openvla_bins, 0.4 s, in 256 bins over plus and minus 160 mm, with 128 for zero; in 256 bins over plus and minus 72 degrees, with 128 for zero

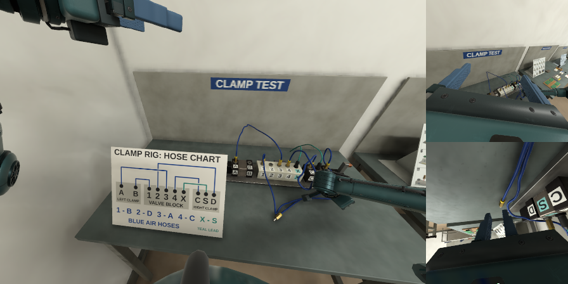R 502 224 571, 69 45 56, -27 -56 78, 24. L -103 -204 244, 66 -28 70, 74 42 -53, 110. Base. Camera 578, 0 -81 -58

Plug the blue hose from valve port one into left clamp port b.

147 131 139 128 132 131 79 128 128 128 128 128 128 255 128 128 128
